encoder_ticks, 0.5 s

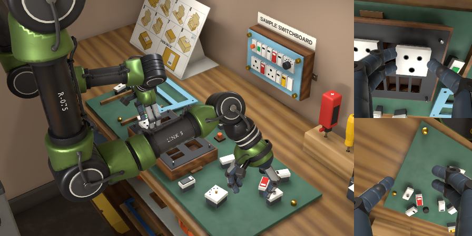R joints 5 -7 106 -32 -75 -126, 456 -312 165, 0 0 -100, -53 85 0, 56, tips 0 -37 146, 12 36 147, -12 36 147. L joints -17 0 86 -37 -97 -75, 441 178 85, 0 -2 -100, 1 100 -2, 42, tips 0 29 145, 12 -30 146, -12 -30 147. Torso joints 845. Base. Camera -122 -948 1006, 41 69 -59, 84 -55 -6
2108,1973,3254,1684,1195,620,56,0,-37,146,12,36,147,-12,36,147,1857,2046,3028,1625,942,1198,42,0,29,145,12,-30,146,-12,-30,147,845,0,0,2048

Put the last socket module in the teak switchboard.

2108,1973,3254,1684,1195,620,57,0,-37,145,12,36,147,-12,36,147,1856,2050,3003,1627,959,1212,45,0,31,145,12,-33,147,-12,-32,147,845,0,0,2048
